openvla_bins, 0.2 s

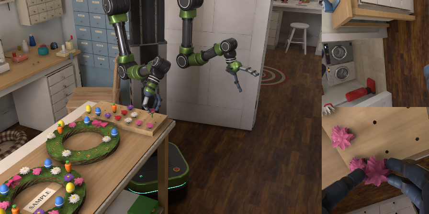R -46 11 1697, 0 88 47, 69 -34 63, 28, tips 0 -22 145, 12 23 147, -12 23 146. L 491 -142 1852, 60 76 -24, -41 55 73, 126, tips 0 75 145, 12 -74 147, -12 -74 147. Base. Camera 1795, 0 -88 -47

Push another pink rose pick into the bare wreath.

104 132 102 128 130 129 26 128 128 128 128 128 128 128 128 128 128 128 128 128 128 128 255 128 128 128 128 128 128 128 128 128 128 128 128
